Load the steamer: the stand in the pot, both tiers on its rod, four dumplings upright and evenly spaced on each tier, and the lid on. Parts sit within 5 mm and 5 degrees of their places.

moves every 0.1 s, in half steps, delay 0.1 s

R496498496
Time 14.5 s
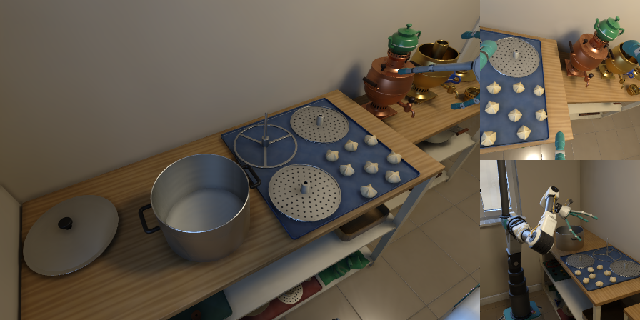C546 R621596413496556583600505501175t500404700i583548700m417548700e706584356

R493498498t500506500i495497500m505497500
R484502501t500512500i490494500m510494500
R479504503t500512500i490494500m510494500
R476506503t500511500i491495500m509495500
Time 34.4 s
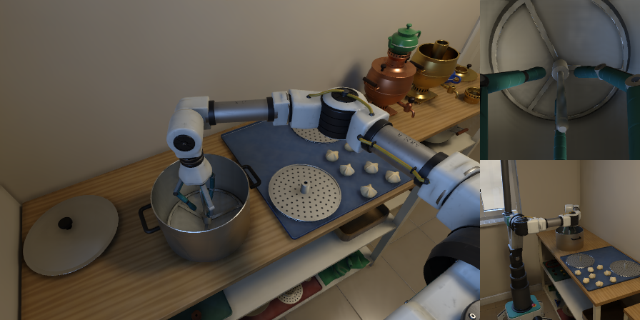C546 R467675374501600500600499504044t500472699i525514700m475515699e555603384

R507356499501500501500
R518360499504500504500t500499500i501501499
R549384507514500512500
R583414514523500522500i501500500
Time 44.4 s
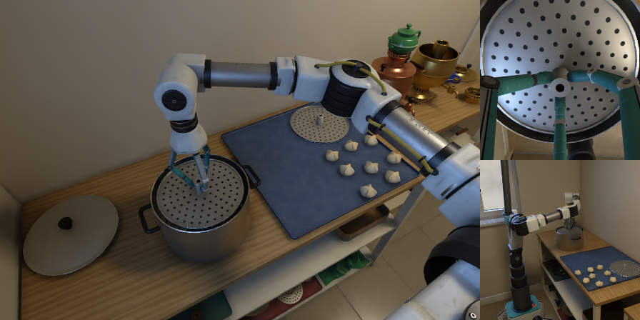C546 R467650374501600500600499503021t500484699i515508699m484509699e555586383

R499566496500500497500
R500578497
R500584497
R502586496
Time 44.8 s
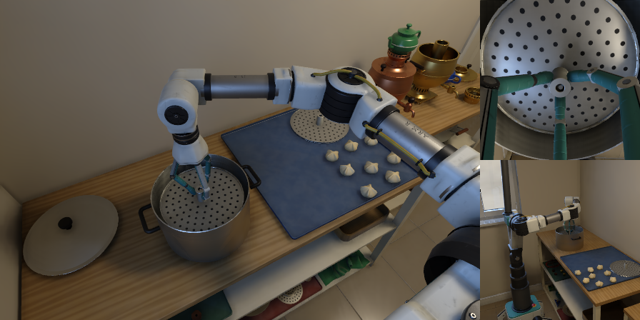C546 R467661374502600500600498503021t500484699i515508699m484509699e554591383

R500578497t500514496m516487493
R500568497
R499552496
R500542494t500511496i489491495m512490495
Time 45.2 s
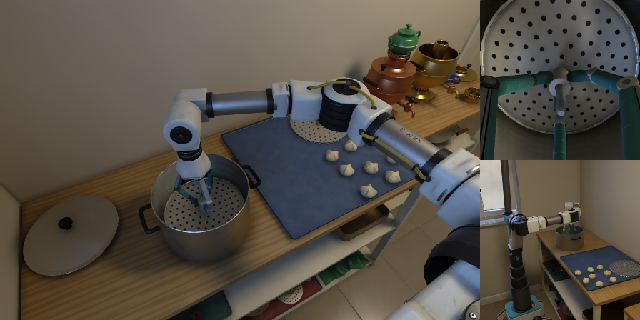C546 R467674374502600500600498503022t500483699i514508699m484509699e554597384

R499524496t500504499i496497499m504497499
Rt500499500i501500500m500501500
R500502497t500499500i501501500m499501500
Rt500499500i501501500m499501500
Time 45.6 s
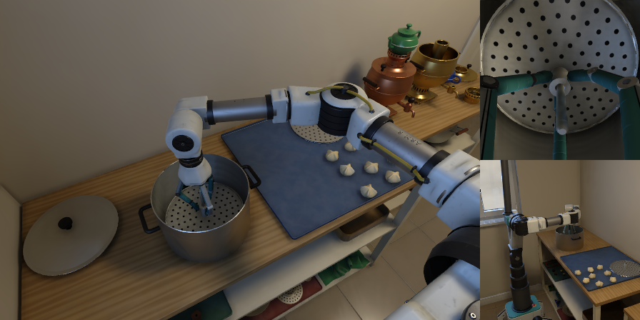C546 R467678374502600500600498503025t500482700i516509700m483510700e554600384

Rt500498500i502501500m498501500
Rt500494500i505503500m496502500
Rt500492500i506504500m494503500
Ri505503500m496502500
hold
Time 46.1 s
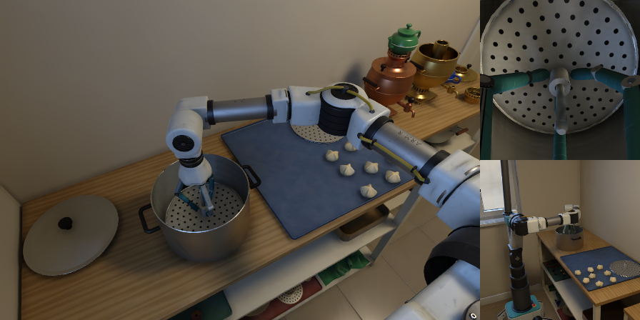C546 R467678374502600500600498503039t500474700i522513700m477513700e554600384

hold
hold
R500476497
R500448497
R499412496e497448497
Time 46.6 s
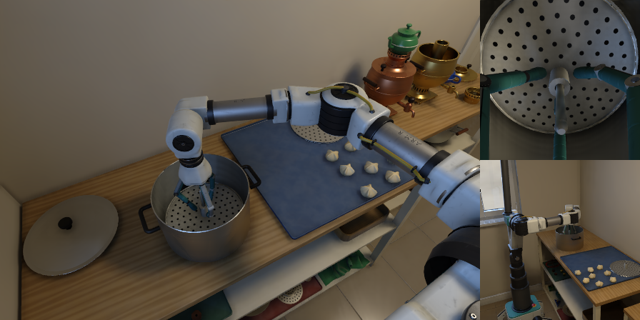C546 R467678374502600500600498503041t500473700i523514700m477513700e554600384

R499388496e499438496
R501370499
R510366502503500503500t500498500i502501500m498502500
R536380513512498510500t500493500i506503500m494504500
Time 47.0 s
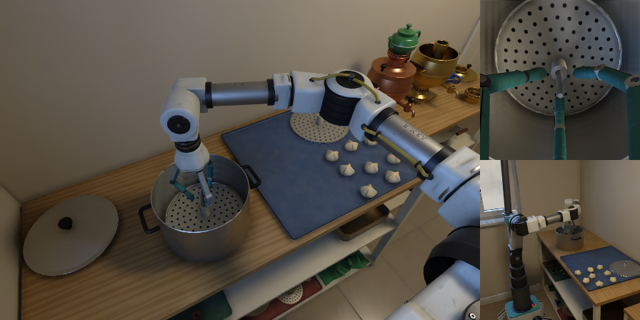C546 R467662374502600500600498503041t500473700i523514700m477513700e554591383

R565404527522498518500
R592438538529500525500
R606466545533500530500
R610488546534500531500
